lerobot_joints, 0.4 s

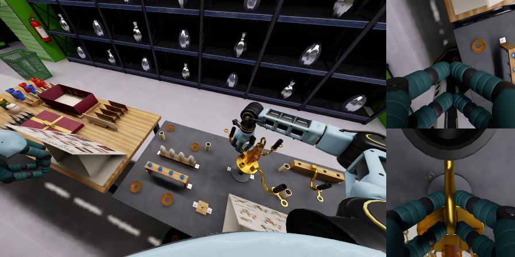R joints 56 62 -73 102 -106 87 -66, 427 -310 169, -11 -5 -99, 25 -97 2, 4, tips 18 -11 129, 19 10 130, -19 11 130, -19 -11 130. L joints 104 93 -85 126 -79 106 -14, 341 371 399, 0 0 -100, 67 -75 0, 0, tips 19 6 130, 19 -7 131, -19 -4 130, -19 9 130. Torso joints 820. Base. Head -10 50. Camera 129 -13 735, 63 -11 -77, -17 -98 0
{"right_j1.pos": 55.7, "right_j2.pos": 62.3, "right_j3.pos": -72.7, "right_j4.pos": 102.0, "right_j5.pos": -106.2, "right_j6.pos": 86.6, "right_j7.pos": -65.7, "right_grip.pos": 4, "right_thumb_x.pos": 18.5, "right_thumb_y.pos": -10.7, "right_thumb_z.pos": 129.5, "right_index_x.pos": 18.6, "right_index_y.pos": 10.0, "right_index_z.pos": 130.4, "right_middle_x.pos": -18.6, "right_middle_y.pos": 11.0, "right_middle_z.pos": 129.8, "right_ring_x.pos": -18.6, "right_ring_y.pos": -10.7, "right_ring_z.pos": 129.6, "left_j1.pos": 103.9, "left_j2.pos": 93.4, "left_j3.pos": -85.0, "left_j4.pos": 126.1, "left_j5.pos": -79.3, "left_j6.pos": 105.5, "left_j7.pos": -14.0, "left_grip.pos": 0, "left_thumb_x.pos": 19.1, "left_thumb_y.pos": 5.8, "left_thumb_z.pos": 129.9, "left_index_x.pos": 18.6, "left_index_y.pos": -7.3, "left_index_z.pos": 130.6, "left_middle_x.pos": -18.6, "left_middle_y.pos": -4.2, "left_middle_z.pos": 130.4, "left_ring_x.pos": -18.6, "left_ring_y.pos": 8.7, "left_ring_z.pos": 130.4, "t1.pos": 819.5, "forward.pos": 0.0, "left.pos": 0.0, "turn_left.pos": 0.0, "pan.pos": -10.0, "tilt.pos": 50.1}

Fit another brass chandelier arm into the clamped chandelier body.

{"right_j1.pos": 55.6, "right_j2.pos": 62.4, "right_j3.pos": -72.8, "right_j4.pos": 102.1, "right_j5.pos": -106.3, "right_j6.pos": 86.3, "right_j7.pos": -65.6, "right_grip.pos": 11, "right_thumb_x.pos": 18.5, "right_thumb_y.pos": -15.6, "right_thumb_z.pos": 129.7, "right_index_x.pos": 18.6, "right_index_y.pos": 14.8, "right_index_z.pos": 130.9, "right_middle_x.pos": -18.6, "right_middle_y.pos": 15.8, "right_middle_z.pos": 130.0, "right_ring_x.pos": -18.6, "right_ring_y.pos": -15.5, "right_ring_z.pos": 129.8, "left_j1.pos": 103.9, "left_j2.pos": 93.4, "left_j3.pos": -84.9, "left_j4.pos": 126.1, "left_j5.pos": -79.3, "left_j6.pos": 105.5, "left_j7.pos": -14.0, "left_grip.pos": 0, "left_thumb_x.pos": 19.1, "left_thumb_y.pos": 4.3, "left_thumb_z.pos": 129.2, "left_index_x.pos": 18.6, "left_index_y.pos": -4.1, "left_index_z.pos": 128.7, "left_middle_x.pos": -18.6, "left_middle_y.pos": -0.8, "left_middle_z.pos": 128.3, "left_ring_x.pos": -18.6, "left_ring_y.pos": 5.2, "left_ring_z.pos": 129.0, "t1.pos": 819.5, "forward.pos": -0.1, "left.pos": 0.0, "turn_left.pos": 0.0, "pan.pos": -9.9, "tilt.pos": 50.1}
